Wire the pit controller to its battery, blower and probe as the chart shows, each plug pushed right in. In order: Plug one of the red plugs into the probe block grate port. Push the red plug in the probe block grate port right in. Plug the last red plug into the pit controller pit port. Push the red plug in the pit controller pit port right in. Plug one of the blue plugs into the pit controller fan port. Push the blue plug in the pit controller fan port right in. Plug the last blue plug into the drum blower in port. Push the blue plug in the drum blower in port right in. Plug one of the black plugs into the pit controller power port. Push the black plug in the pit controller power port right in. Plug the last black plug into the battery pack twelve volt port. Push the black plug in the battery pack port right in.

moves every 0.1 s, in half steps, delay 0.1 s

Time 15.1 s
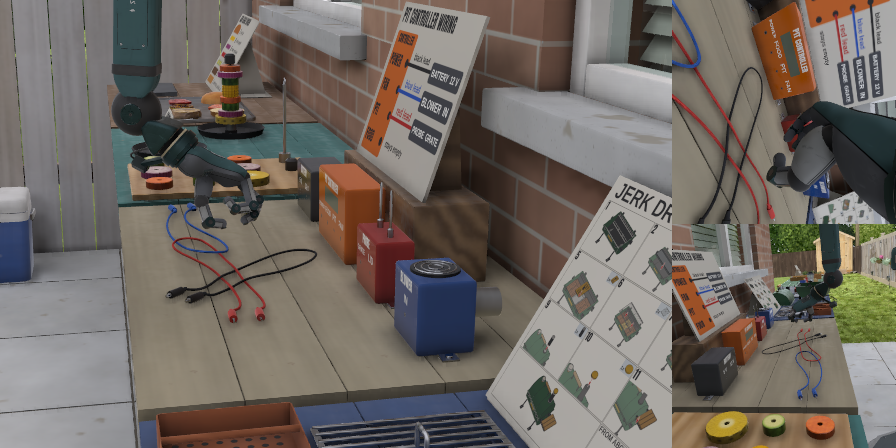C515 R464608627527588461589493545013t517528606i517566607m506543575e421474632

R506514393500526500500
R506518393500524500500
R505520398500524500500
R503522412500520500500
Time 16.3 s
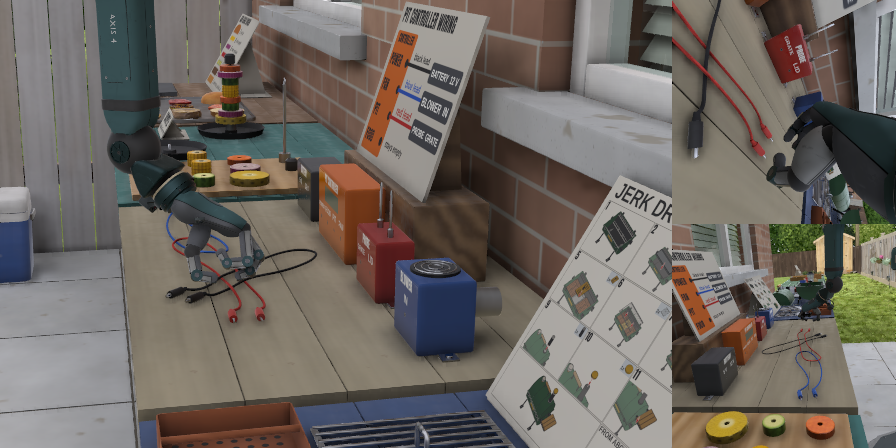C515 R465617588513589456599493515013t517528606i517566607m506543575e420483607

hold
R502514500498498500500
R504528499
R506542499496498499500
R508548497496496499500
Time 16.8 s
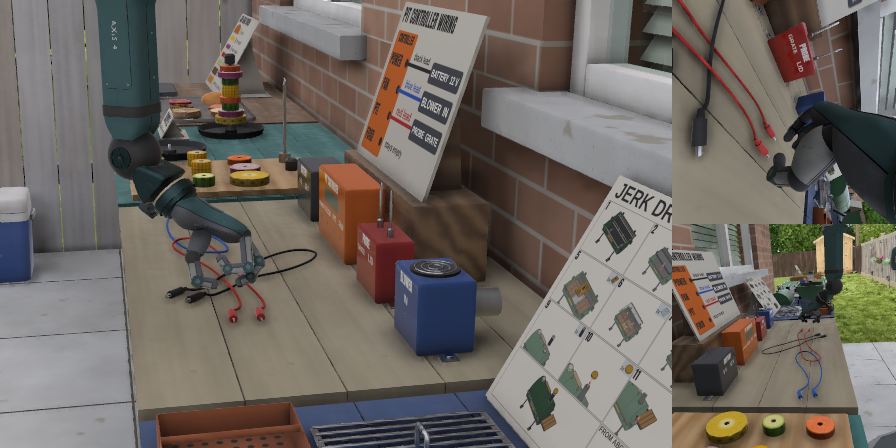C515 R465620588513589456599493515013t517528606i517566607m506543575e421486607

R506542497
R502532500
R500522500
R500514502
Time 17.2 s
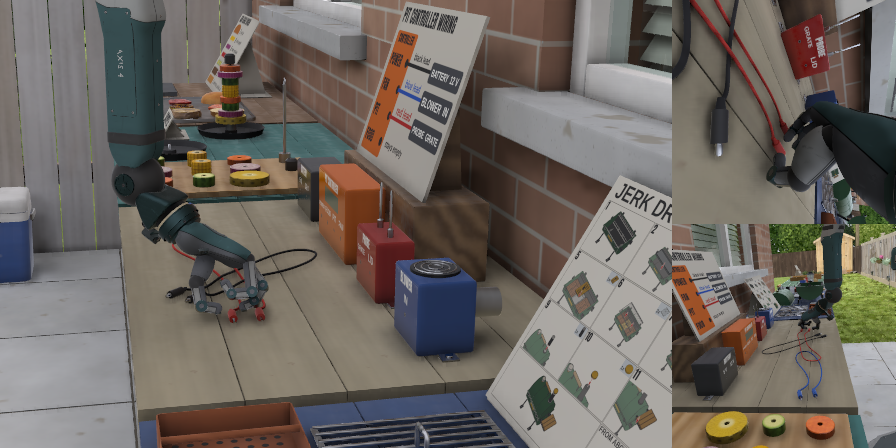C515 R466629587514588454598493517013t517528606i517566607m506543575e423495606

hold
R500504500
hold
hold
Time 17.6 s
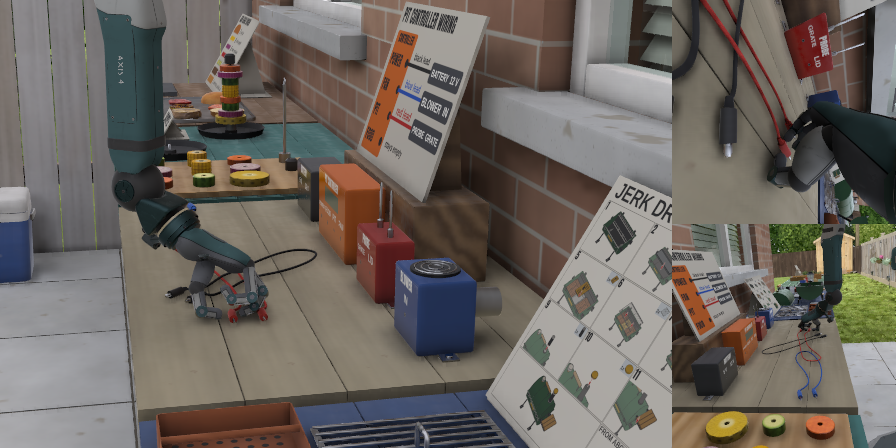C515 R466630588514588454598493517012t516528606i517566607m506543575e424497606

Rt502500501i500500501
Rt501504501i500496501
hold
Ri501495500
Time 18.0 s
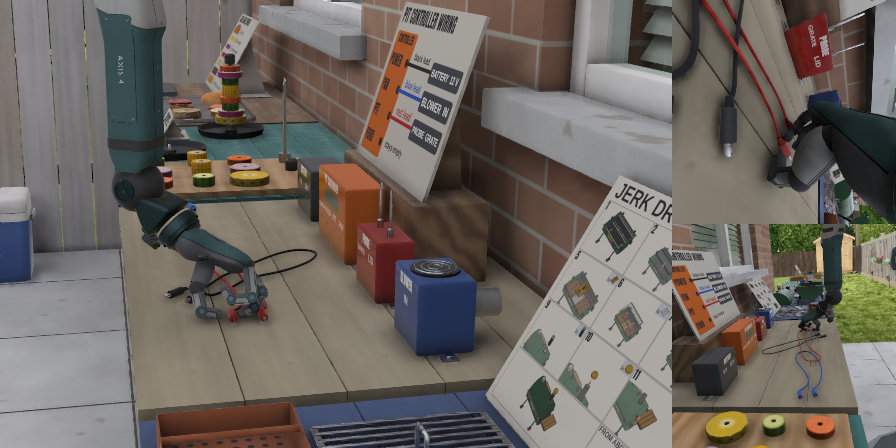C515 R466630588514588454598493517012t516528606i517566608m506543575e424497606

Rt502503500i501494499
hold
Rt501499500i500495500
Rt501497500i500495500
